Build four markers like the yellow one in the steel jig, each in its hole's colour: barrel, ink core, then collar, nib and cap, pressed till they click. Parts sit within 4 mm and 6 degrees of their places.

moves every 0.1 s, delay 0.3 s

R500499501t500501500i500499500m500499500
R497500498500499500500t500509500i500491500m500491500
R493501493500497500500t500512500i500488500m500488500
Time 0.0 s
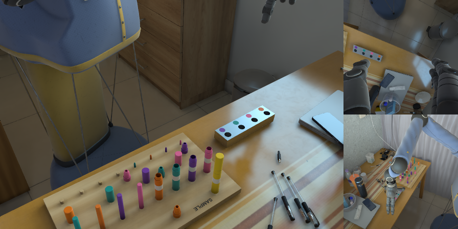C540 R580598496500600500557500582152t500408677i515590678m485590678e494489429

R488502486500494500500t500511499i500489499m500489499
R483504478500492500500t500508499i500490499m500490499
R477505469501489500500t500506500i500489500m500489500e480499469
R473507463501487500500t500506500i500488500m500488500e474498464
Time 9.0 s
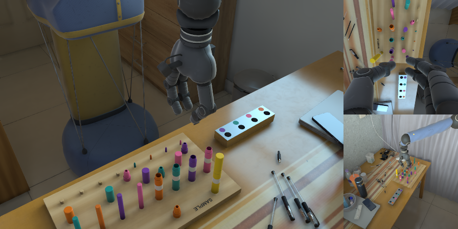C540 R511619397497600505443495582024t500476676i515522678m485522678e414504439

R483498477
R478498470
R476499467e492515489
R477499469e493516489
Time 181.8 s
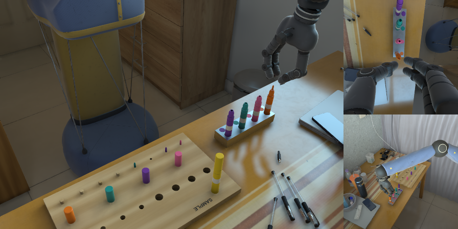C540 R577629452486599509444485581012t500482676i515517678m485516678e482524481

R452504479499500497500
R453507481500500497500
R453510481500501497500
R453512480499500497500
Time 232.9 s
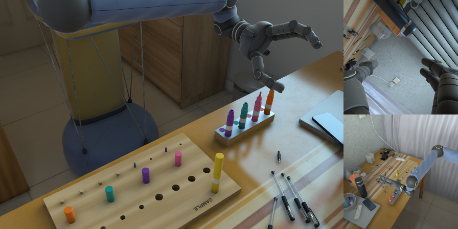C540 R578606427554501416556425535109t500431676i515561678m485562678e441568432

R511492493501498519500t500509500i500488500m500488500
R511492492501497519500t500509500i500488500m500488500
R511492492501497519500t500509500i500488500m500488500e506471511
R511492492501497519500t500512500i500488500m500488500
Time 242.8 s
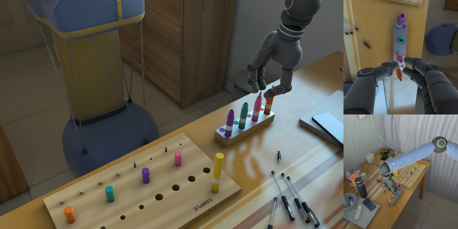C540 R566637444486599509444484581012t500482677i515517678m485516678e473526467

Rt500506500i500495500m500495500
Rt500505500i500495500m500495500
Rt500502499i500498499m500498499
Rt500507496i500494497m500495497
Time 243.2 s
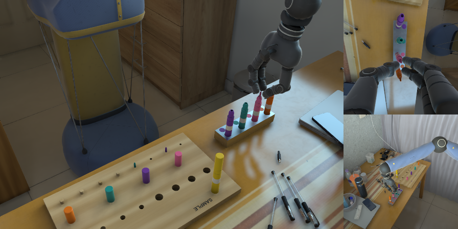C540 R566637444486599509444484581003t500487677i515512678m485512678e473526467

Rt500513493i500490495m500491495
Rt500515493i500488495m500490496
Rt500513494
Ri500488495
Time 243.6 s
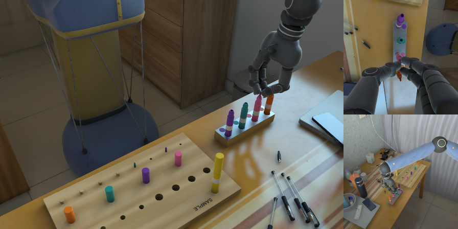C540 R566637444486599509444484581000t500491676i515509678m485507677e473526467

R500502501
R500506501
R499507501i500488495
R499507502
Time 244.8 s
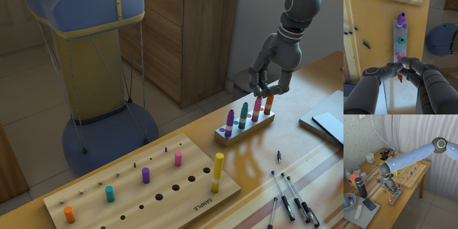C540 R567639444486599509444485581000t500494675i515509677m485505676e473527467

R499496502t500498500i500502500m500502500
Rt500497500i500503500m500503500
Rt500496499i500504499m500504500
Rt500493501i500506500m500508501
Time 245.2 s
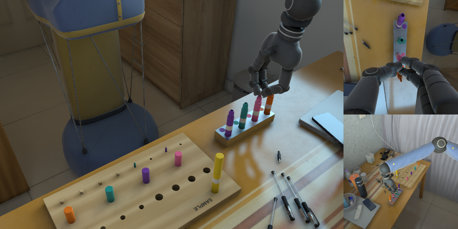C540 R567638444486599509444484581000t500493675i515510678m485505676e473526467

Rt500493501i500504500m500507501
Rm500506502
R500498501t500497501
R500495501m500502501
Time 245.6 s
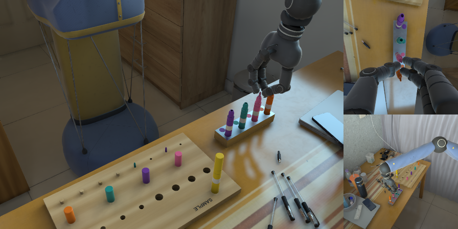C540 R566637444486599509444484581002t500488675i515514677m485510676e473526467

R499490501
R498482501
R494476499e498483507
R482479493500499500500e486477498
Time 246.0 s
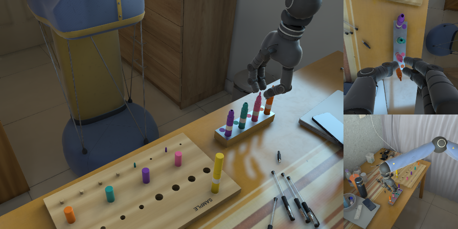C540 R567637444486599509444484581011t500483676i515516678m485515678e473526467

R468487486500498499500e473478483
R458497480500497499500
R453502477500496498500
R451507477500494498500e453497462
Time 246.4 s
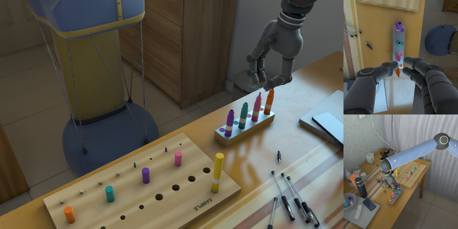C540 R563629443486599509443485581011t500482677i515516678m485516678e469518468

R450508476500493498500
R451510477500492498500
R451510478500491497500
R452511478500491497500
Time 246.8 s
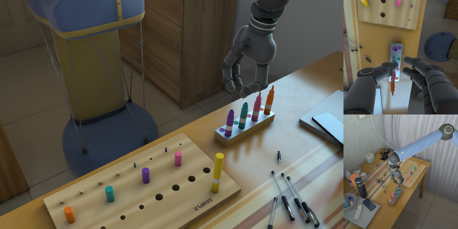C540 R544630433488599507438487577011t500482677i515516678m485516678e449511453

R452512478500491497500
R453513478500491498500e456507478
R453513478500491497500e452515475
R452515478500491497500e450522474
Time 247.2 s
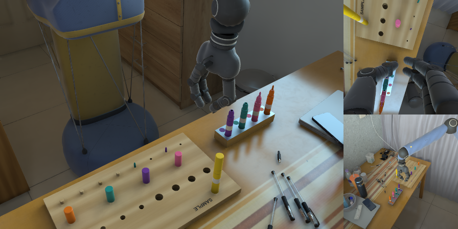C540 R523635422492599506428490569011t500482677i515516678m485516678e427510441

R452516477499492498500e453518479
R454516478499493498500e458515484
R457518480500494499500e457523483
R462520483500496499500e463527484
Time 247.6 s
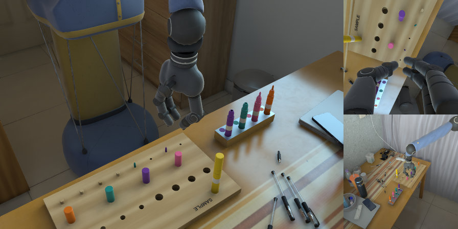C540 R502641412495600505419493558011t500482677i515516678m485516678e405514430

R468521485
R479519491500499500500
R489516496
R497509499
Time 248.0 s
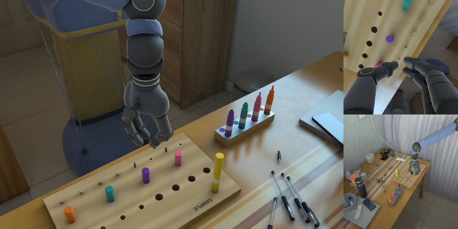C540 R484650403498600504414496551011t500482677i515516678m485516678e386522424

R500504501
hold
R500500501
hold
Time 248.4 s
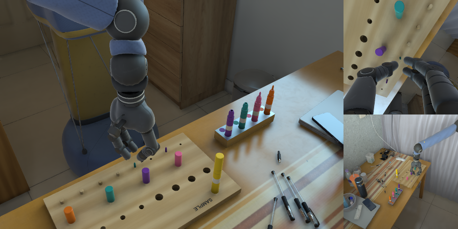C540 R478657399498600505413496550011t500482677i515516678m485516678e381527422

hold
hold
hold
hold
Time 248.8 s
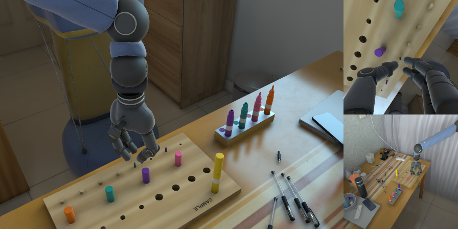C540 R477658399498600504413496550011t500482677i515516678m485516678e381527421

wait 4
R501498502
hold
hold
hold
R500502501
R500505501
R501507501
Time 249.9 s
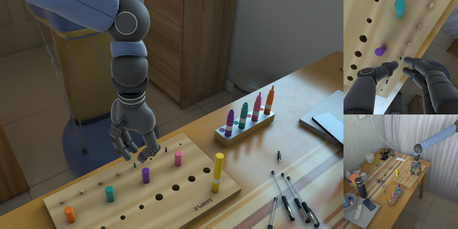C540 R478658400498600504413496550011t500482677i515516678m485516678e382527421

R501508501e500514496
R500507502e498519494
R499505502t500504500i500497500m500496500e497516495
R500502501t500505500i500496500m500495500e500510497
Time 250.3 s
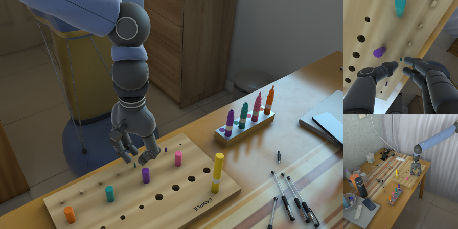C540 R478660399498600504413496550011t500482677i515516678m485516678e382528421

R500500501t500505500m500495500
Rt500505500i500496500m500495500
Rt500505500i500496500m500495500
Ri500496500
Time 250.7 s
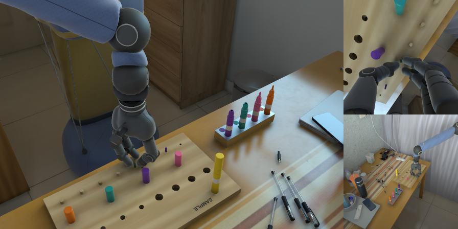C540 R478663399498600504413496550004t500486677i515514678m485512678e381534419

Ri500496500
Rt500502499i500499499m500499499
Rm500498499
Rt500504498i500498499m500497499
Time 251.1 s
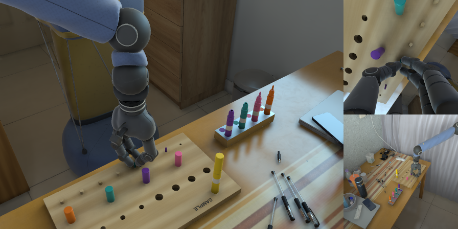C540 R478663400498600504413496550000t500491677i515510678m485507678e381534419

R501497501t500503499
R501494501
R500491501
R500490502
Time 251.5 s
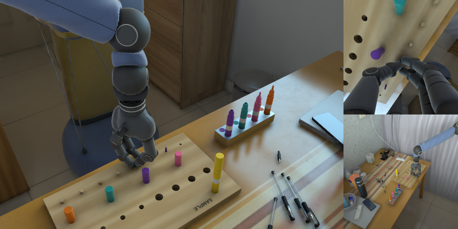C540 R478663400498600504413496550000t500492676i515510678m485506678e381534419

R500490502
R500492501
R500495501
hold
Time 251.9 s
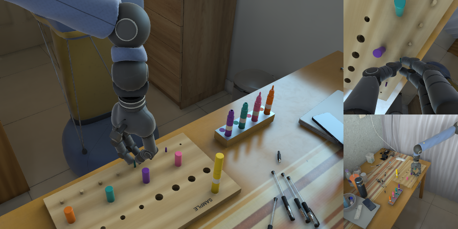C540 R478660400498600504413496550000t500492676i515510678m485506678e380532420

hold
R501495501
R502490501
R507482504
R515476509500501500500
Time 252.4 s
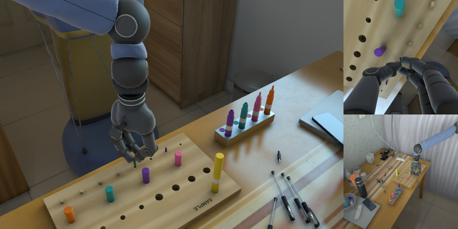C540 R478659400498600504413496550000t500492676i515510678m485506678e380531420

R526472514500503501500
R535472517500504501500
R541473520500505501500e538488509
R542476521500507502500
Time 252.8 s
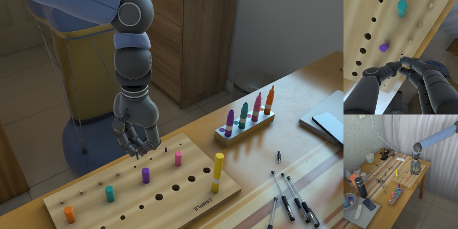C540 R481652401498600505414496550000t500492676i515510678m485506678e382528421

R544477522500508502500e544491512
R545479522500509502500e545485517
R544479522500510502500e547484520
R544480522500510501500e545491518
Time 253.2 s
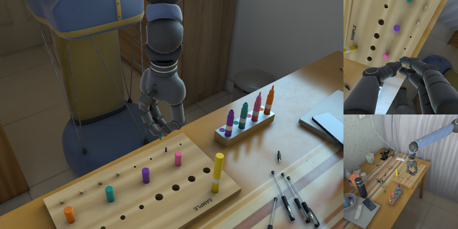C540 R497641409496600505418494557000t500492676i515510678m485506678e397523425

R545481522500510501500e546491521
R545482522500510501500e548488526
R545482522500509501500e548493526
R544484522500508501500e548500524
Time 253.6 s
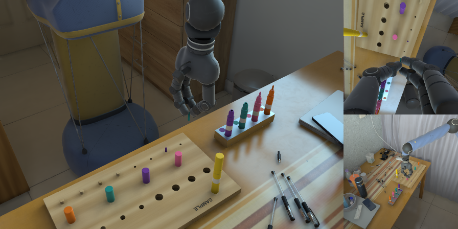C540 R516633418494600506427492568000t500492676i515510678m485506678e416516433

R545487522501507501500e548497529
R544489522500505501500e547498531
R539493520499503500500e541505526
R532500517500502500500e533511519
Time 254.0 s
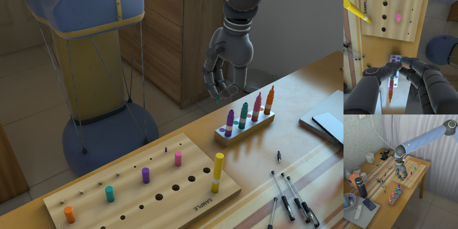C540 R536626427493600507438490578000t500492676i515510678m485506678e436512444

R520507510
R510510506
R503508503
R501503502
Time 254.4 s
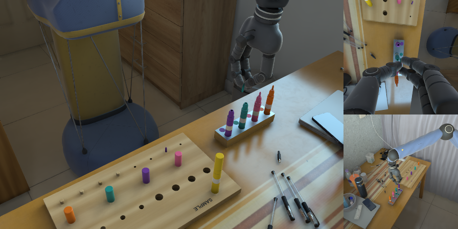C540 R552624435492599508442489581000t500492676i515510678m485506678e452512455

R500501501
hold
R500500502
hold
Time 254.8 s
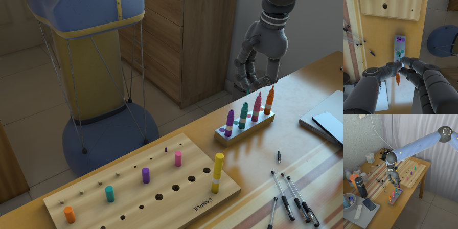C540 R555627436492599508442489581000t500492676i515510678m485506678e455515456

hold
hold
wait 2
R500499501
hold
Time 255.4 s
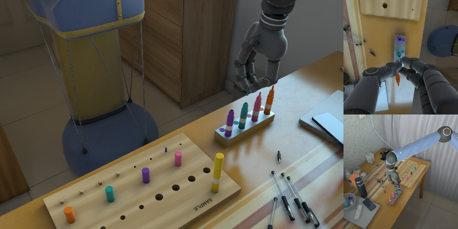C540 R555628436492599508442489581000t500492676i515510678m485506678e455515456

hold
R500502501
R500505501
R500508500
R500510500
R500509501
R500507502
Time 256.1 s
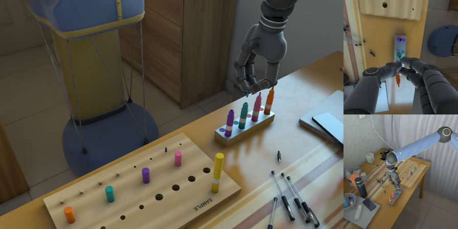C540 R555629436492599508442489581000t500492676i515510678m485506678e455516455

R500504502
R500504501
R500503501
R500503501
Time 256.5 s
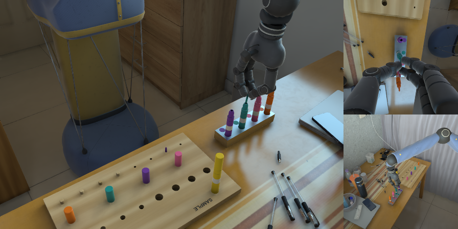C540 R555634436492599508442489581000t500492676i515510678m485506678e456518454

hold
hold
hold
R500501502
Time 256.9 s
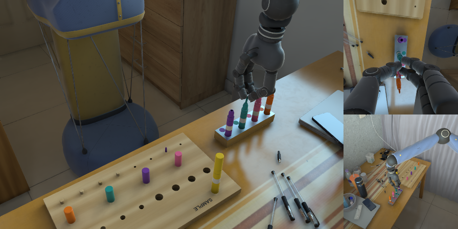C540 R555635436492599508442489581000t500492676i515510678m485506678e456520454

R501503502
R501504501
R500503501t500502499m500499499
Rt500501500i500499500m500499500
Rt500499500i500501500m500501500
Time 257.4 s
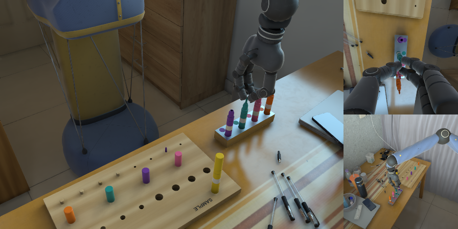C540 R555636436492599508442489581000t500492676i515510678m485506678e456520454

Rt500498500i500502500m500502500
Rt500496500i500504500m500504500
Rt500495500i500505500m500505500
Rt500493500i500506500m500508500
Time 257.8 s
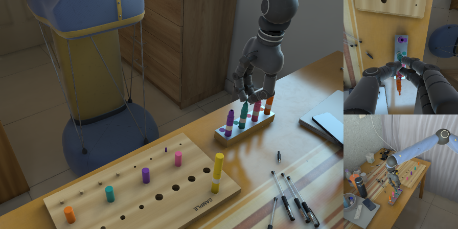C540 R555637436492599508442489581000t500491677i515510678m485506678e456521453

Ri500503500m500507500
hold
Rt500498500
Rt500499500
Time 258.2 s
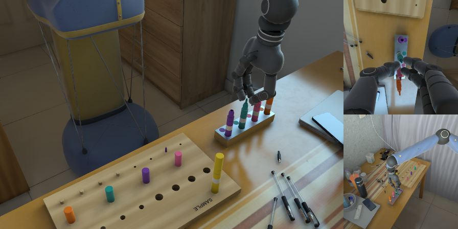C540 R555637436492599508442489581005t500486677i515515678m485511678e456521453

R500499501500501502500
R500499501500501504500
R501500502500501505500
R500499502500500504500
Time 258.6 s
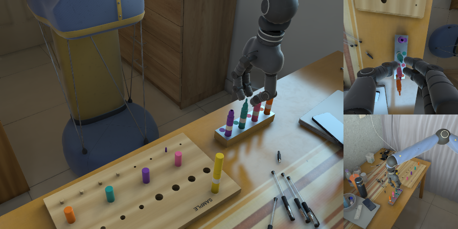C540 R555637436492599508442489581012t500482677i515517678m485516678e456521453

R500499501500500502500
hold
hold
hold
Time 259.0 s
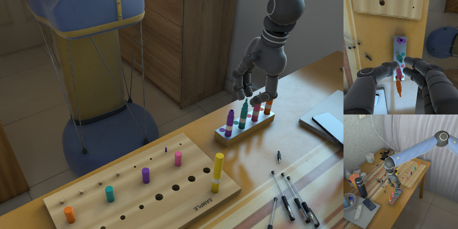C540 R555637436487599509444485582012t500482677i515517678m485516678e461522458

hold
hold
hold
R500498503
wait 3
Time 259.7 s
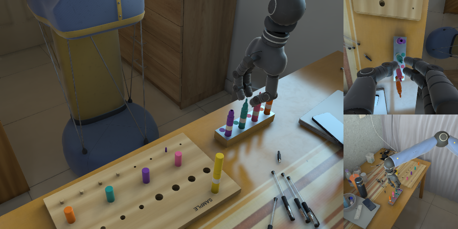C540 R555637436486599509444485582012t500482677i515517678m485516678e462522458

hold
R500500502
hold
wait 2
R500498501
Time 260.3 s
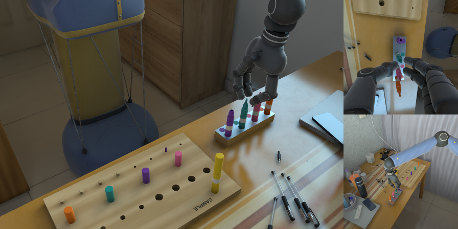C540 R555638436486599509444485582012t500482677i515517678m485516678e462522458

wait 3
Rt500505500i500495500m500496500
hold
Rt500505500i500495500m500496500
Rt500505500i500495500m500496500
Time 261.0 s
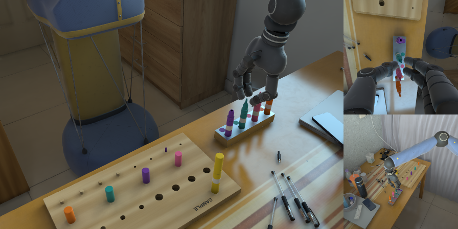C540 R555637436486599509444485582012t500482677i515517678m485516678e462522458

Rt500505500i500495500m500496500
Ri500496500m500496500
Rt500502499i500498499m500499500
Rt500508496i500494497m500496498
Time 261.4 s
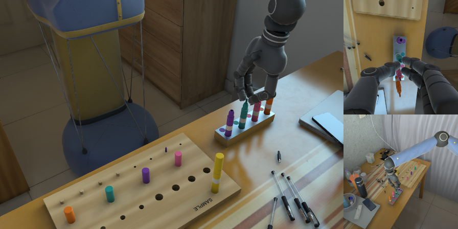C540 R555637436486599509444485582000t500489677i515510678m485511678e462522458

Rt500513493i500489495m500492496
Rt500514493i500488494m500490495
Ri500487494
R500501501t500506498i500494498m500496499
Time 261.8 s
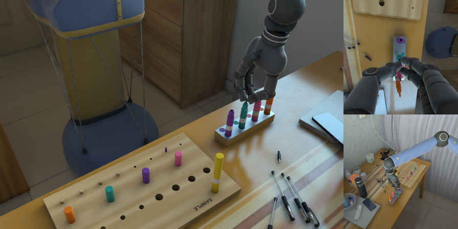C540 R555637436486599509444485582000t500493675i515509678m485507677e462522458

R500504501t500501500i500501501m500498500
R500506501
R500506501t500503498i500500501m500495498
R500504501t500505498i500497499m500494498
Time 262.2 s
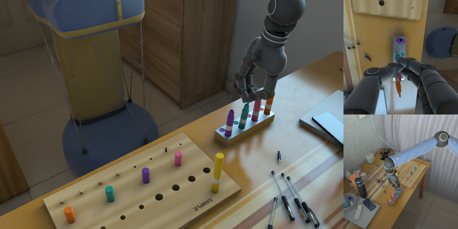C540 R555638436486599509444485582000t500497674i515500674m485507677e462522458

Rt500506497m500493497
Rt500502499i500499500m500497499
Rt500500501i500501501m500499500
hold
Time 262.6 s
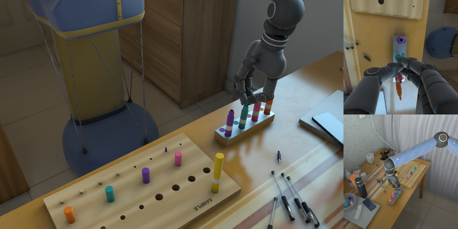C540 R555640436486599509444485582000t500497674i515503676m485507677e462523458

hold
R500497501t500501500i500499500m500497499
R500494501
R500493501t500497500i500502500m500500499
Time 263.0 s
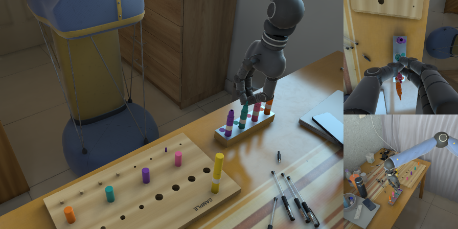C540 R555640436486599509444485582000t500496675i515504677m485508677e462524458

R500493501t500491501i500508501m500505500
R500495502t500487501i500512501m500508500
R500497502t500488502m500508501
hold
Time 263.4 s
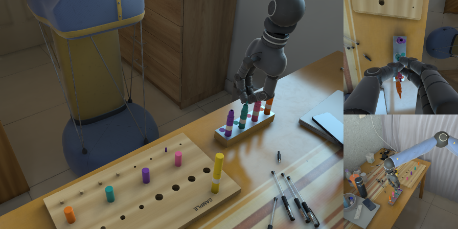C540 R555638436486599509444485582000t500496675i515505677m485508677e462523458

hold
Rt500499500
hold
hold
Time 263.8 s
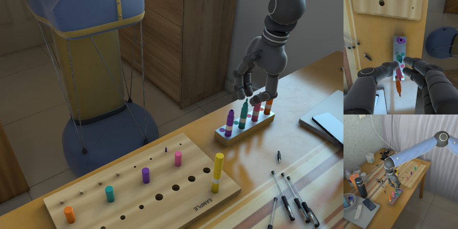C540 R555637436486599509444485582011t500483677i515516678m485516678e462522458

hold
hold
hold
hold
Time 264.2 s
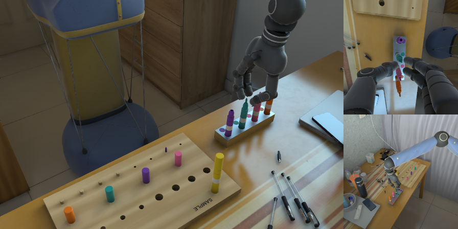C540 R555637436486599509444485582012t500482677i515516678m485516678e462522458

Rt500504500i500496500m500496500
Rt500505500i500495500
Rt500505500i500495500m500495500
Rt500505500i500495500m500495500
Rt500505500i500495500m500495500
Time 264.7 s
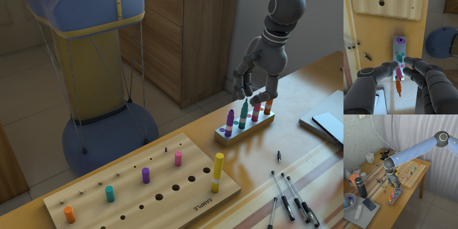C540 R555637436486599509444485582011t500483677i515516678m485516678e462522458

Rt500502500i500499500m500498500
Rt500505498i500496499m500497499
Rt500510495i500492496m500493497
Rt500515492i500487494m500489495
